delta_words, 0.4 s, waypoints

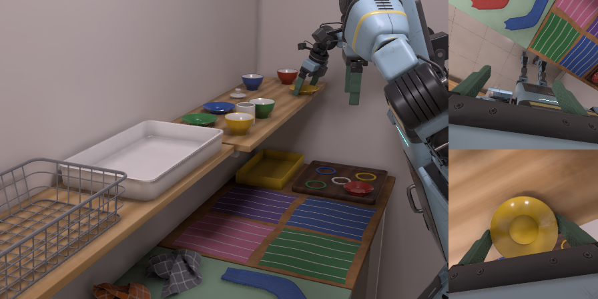R 293 467 2019, -31 93 21, 58 0 82, 110. L 292 300 1260, 0 100 0, 12 0 99, 110. Base. Camera 842, 0 33 94, 100 0 0

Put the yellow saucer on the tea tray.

R left 1 down 1 away 1 ccw 1 tipleft 1 close 5 L right 0
